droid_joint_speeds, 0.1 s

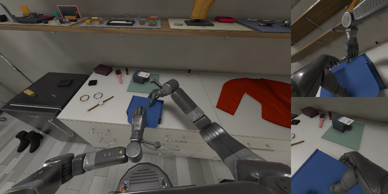R joints 40 21 -36 90 43 -78 57, 529 -71 870, -21 53 -82, 94 -12 -31, 78, tips 15 0 124, 21 94 125, 4 94 125, -12 94 122, -28 95 107. L joints 29 23 -83 114 -54 -76 95, 406 -23 870, 71 -22 -67, -69 -2 -72, 96, tips 15 11 123, 21 -105 124, 4 -106 125, -12 -107 121, -28 -105 102. Torso joints 315. Base. Head -5 46. Camera 83 -7 1406, 67 -6 -74, -8 -100 0

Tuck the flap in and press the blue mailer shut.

[0.18, -0.08, 0.03, -0.30, 0.23, -0.23, -0.05, 0.18, 0.000, 0.000, 0.000, 0.000, 0.000, 0.000, 0.000, 0.000, 0.000, 0.000, 0.000, 0.000, 0.000, 0.000, 0.000, -0.03, -0.06, -0.08, -0.34, -0.41, 0.06, 0.32, 0.00, 0.000, 0.000, 0.000, 0.000, 0.000, 0.000, 0.000, 0.000, 0.000, 0.000, 0.000, 0.000, 0.000, 0.000, 0.000, 0.001, 0.000, 0.000, 0.00, 0.00, 0.00]
